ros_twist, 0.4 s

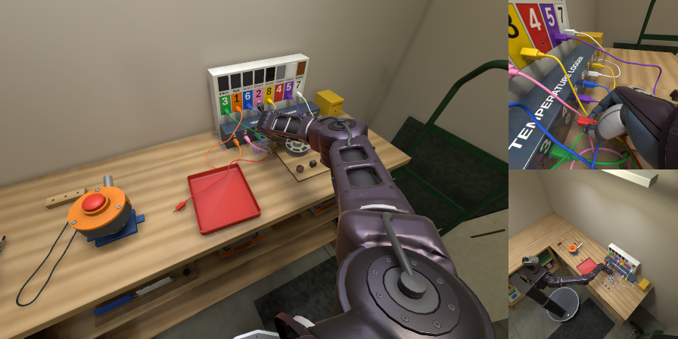R 620 -501 38, 62 -4 -79, -28 -94 -17, 2, tips 12 29 105, 13 50 105, 5 38 53, -9 36 47, -18 35 43. Base. Head -37 46. Camera 129 -38 546, 55 -42 -72, -60 -80 1

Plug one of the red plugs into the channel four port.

twist: {linear: {x: 0.012, y: -0.003, z: 0.000}, angular: {x: 0.00, y: 0.00, z: 0.00}}
gripper: {position: 0.000}
thumb: {thumb_x: 0.000, thumb_y: 0.000, thumb_z: 0.000}
index: {index_x: 0.000, index_y: 0.000, index_z: 0.000}
middle: {middle_x: 0.000, middle_y: 0.000, middle_z: 0.000}
ring: {ring_x: 0.000, ring_y: 0.000, ring_z: 0.000}
little: {little_x: 0.000, little_y: 0.000, little_z: 0.000}
cmd_vel: {linear: {x: 0.000, y: 0.000}, angular: {z: 0.000}}
head: {pan: 0.00, tilt: 0.00}
